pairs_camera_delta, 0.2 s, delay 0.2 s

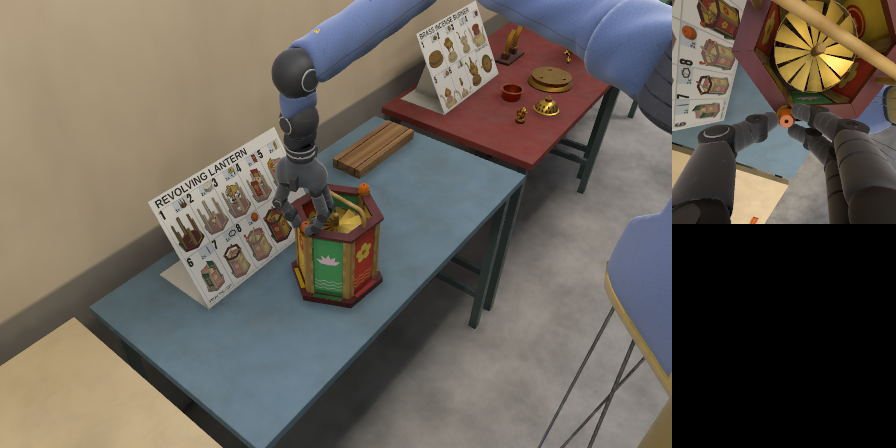R -71 -5 1282, 0 75 66, 94 22 -25, 14, tips 0 -19 176, 15 19 177, -15 16 177. Base. Camera 1078, 0 -76 -65

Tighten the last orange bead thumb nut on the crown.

position x=+2 y=-2 z=+3 rotation rx=+0.1 ry=+33.1 rz=+28.8 grip=-14 thumb thumb_x=+0 thumb_y=+5 thumb_z=-2 index index_x=+0 index_y=-5 index_z=-2 middle middle_x=+0 middle_y=-3 middle_z=-1 | base forward=+0 left=+0 turn_left=+0.0
